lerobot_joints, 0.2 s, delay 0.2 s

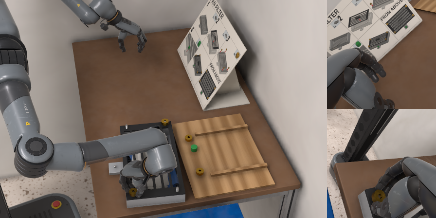R joints -14 73 0 97 105 -94 -115, 322 -476 68, 0 0 -100, -43 90 0, 21, tips 17 29 124, 25 66 124, 6 66 125, -13 40 67. L joints 67 69 -88 118 40 -47 67, 573 131 154, -1 2 -100, -95 32 2, 46, tips 17 -16 124, 26 -78 125, 6 -78 125, -15 -78 121. Torso joints 757. Base. Camera -22 -1447 1307, 32 68 -66, 90 -43 -1
{"right_j1.pos": -14.4, "right_j2.pos": 72.8, "right_j3.pos": -0.1, "right_j4.pos": 97.5, "right_j5.pos": 105.4, "right_j6.pos": -93.8, "right_j7.pos": -114.5, "right_grip.pos": 22, "right_thumb_x.pos": 16.6, "right_thumb_y.pos": 28.8, "right_thumb_z.pos": 123.6, "right_index_x.pos": 25.3, "right_index_y.pos": 66.4, "right_index_z.pos": 124.4, "right_middle_x.pos": 5.6, "right_middle_y.pos": 66.2, "right_middle_z.pos": 124.6, "right_ring_x.pos": -13.1, "right_ring_y.pos": 40.4, "right_ring_z.pos": 66.6, "left_j1.pos": 66.5, "left_j2.pos": 68.7, "left_j3.pos": -87.8, "left_j4.pos": 118.0, "left_j5.pos": 39.9, "left_j6.pos": -47.1, "left_j7.pos": 67.1, "left_grip.pos": 48, "left_thumb_x.pos": 17.0, "left_thumb_y.pos": -15.9, "left_thumb_z.pos": 123.6, "left_index_x.pos": 26.4, "left_index_y.pos": -77.9, "left_index_z.pos": 124.8, "left_middle_x.pos": 5.6, "left_middle_y.pos": -78.1, "left_middle_z.pos": 124.8, "left_ring_x.pos": -15.4, "left_ring_y.pos": -78.4, "left_ring_z.pos": 120.7, "t1.pos": 756.8, "forward.pos": 0.0, "left.pos": 0.0, "turn_left.pos": 0.0}

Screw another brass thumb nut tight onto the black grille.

{"right_j1.pos": -35.4, "right_j2.pos": 68.0, "right_j3.pos": 17.4, "right_j4.pos": 105.8, "right_j5.pos": 107.7, "right_j6.pos": -69.0, "right_j7.pos": -81.8, "right_grip.pos": 3, "right_thumb_x.pos": 19.2, "right_thumb_y.pos": 53.7, "right_thumb_z.pos": 115.1, "right_index_x.pos": 24.2, "right_index_y.pos": 51.4, "right_index_z.pos": 120.8, "right_middle_x.pos": 5.6, "right_middle_y.pos": 52.2, "right_middle_z.pos": 120.1, "right_ring_x.pos": -13.2, "right_ring_y.pos": 40.4, "right_ring_z.pos": 62.1, "left_j1.pos": 66.4, "left_j2.pos": 68.6, "left_j3.pos": -87.8, "left_j4.pos": 117.8, "left_j5.pos": 39.9, "left_j6.pos": -46.9, "left_j7.pos": 67.1, "left_grip.pos": 48, "left_thumb_x.pos": 16.9, "left_thumb_y.pos": -15.0, "left_thumb_z.pos": 123.8, "left_index_x.pos": 26.5, "left_index_y.pos": -78.1, "left_index_z.pos": 124.8, "left_middle_x.pos": 5.6, "left_middle_y.pos": -78.6, "left_middle_z.pos": 124.1, "left_ring_x.pos": -15.2, "left_ring_y.pos": -78.6, "left_ring_z.pos": 120.7, "t1.pos": 757.6, "forward.pos": 0.0, "left.pos": 0.0, "turn_left.pos": 0.0}
